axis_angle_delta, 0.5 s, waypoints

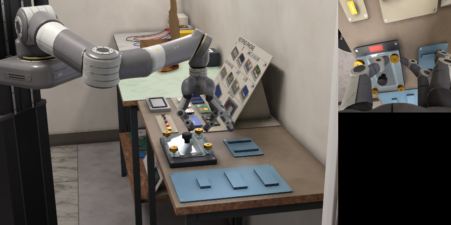R 518 244 868, 0 0 -100, 90 44 0, 29, tips 0 -27 175, 30 109 169, 0 25 178, -30 107 170. Camera 1349 -1352 1523, -48 81 -32, 86 50 -2

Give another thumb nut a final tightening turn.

position: 3.9 -4.8 3.1; rotation: -0.01 0.04 -1.00 6.5; gripper: 3.0; thumb: 0.0 -0.1 0.0; index: 0.0 1.3 -1.0; middle: 0.0 0.0 0.0; ring: 0.0 1.7 -1.2
